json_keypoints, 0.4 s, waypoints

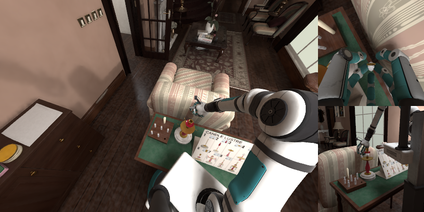R 507 331 981, 10 45 -89, 56 -76 -33, 33, tips 0 -30 147, 29 -10 147, 8 10 147, -18 25 146, -12 -4 147. Base. Camera -6 237 1705, 40 38 -83, 69 -73 0
{"arm": {"points": [494.7, 276.5, 1087.3, 492.3, 351.0, 989.6, 521.7, 310.4, 972.3], "thumb": [0.0, -30.2, 146.8], "index": [29.1, -9.6, 146.9], "middle": [8.0, 9.8, 147.1], "ring": [-18.0, 24.9, 146.4], "little": [-11.6, -4.1, 146.8]}, "base": [0.0, 0.0, 0.000]}

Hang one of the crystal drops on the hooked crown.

{"arm": {"points": [524.1, 236.6, 1078.5, 493.0, 294.9, 976.5, 524.9, 277.5, 964.1], "thumb": [0.0, -30.3, 147.2], "index": [29.4, -9.7, 147.0], "middle": [2.3, 4.3, 143.2], "ring": [-18.1, 24.3, 146.3], "little": [-5.0, -0.2, 143.1]}, "base": [0.0, -0.1, 0.000]}
